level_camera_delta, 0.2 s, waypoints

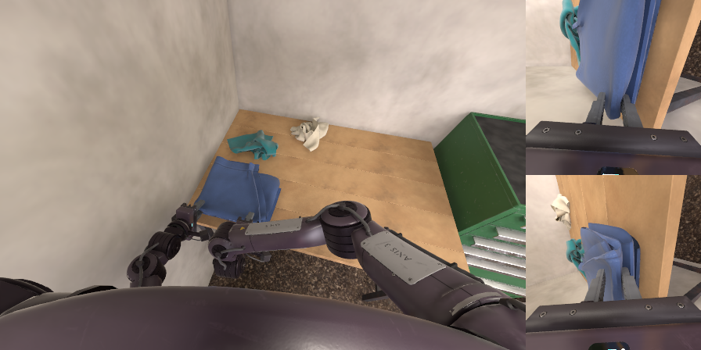R -45 682 294, 20 53 83, -13 85 -51, 25. L -228 679 342, 21 52 83, -13 85 -50, 25. Base. Head 6 54. Camera 1514, 0 81 58, 100 0 0

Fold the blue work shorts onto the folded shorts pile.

R499501497500500500501 L499503495500500500501 B500500500 E500500
